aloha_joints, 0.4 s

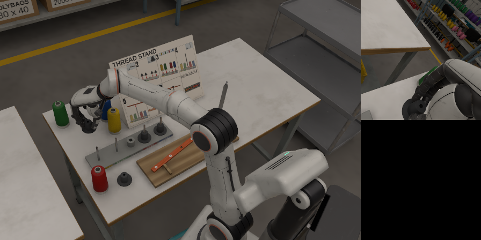R joints 9 16 93 12 44 -49, 718 -23 877, 1 1 -100, 97 25 2, 21, tips 21 41 177, 34 83 179, 9 83 178, -14 61 80, -31 59 72. Torso joints 312. Base. Camera -15 523 1890, 34 -58 -74, -81 -58 8
[0.149, 0.277, 1.620, 0.209, 0.773, -0.853, 0.15, 0.021, 0.041, 0.177, 0.034, 0.083, 0.179, 0.009, 0.083, 0.178, -0.014, 0.061, 0.080, -0.031, 0.059, 0.072, 0.312, 0.000, 0.000, 0.000]

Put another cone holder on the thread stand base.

[0.136, 0.055, 1.778, 0.026, 0.788, -0.559, 0.04, 0.023, 0.057, 0.173, 0.033, 0.075, 0.176, 0.009, 0.076, 0.175, -0.014, 0.062, 0.079, -0.030, 0.059, 0.072, 0.312, 0.000, 0.000, 0.000]
